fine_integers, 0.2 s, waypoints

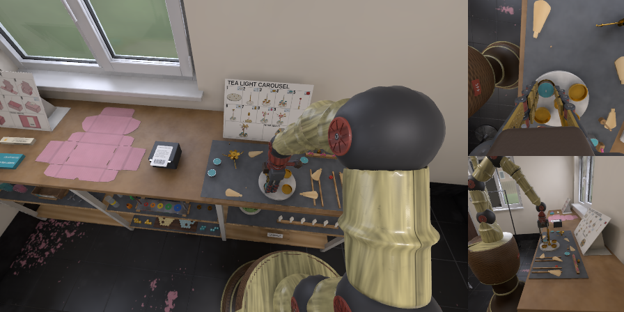R 457 46 63, 1 0 -100, 100 9 1, 36. Base. Camera 48 193 865, 57 1 -82, 2 -100 0
45675,4615,6295,21200,23108,65,3581,0,0,0

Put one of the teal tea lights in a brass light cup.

45668,4620,6273,21201,23110,60,4798,-3,33,-1
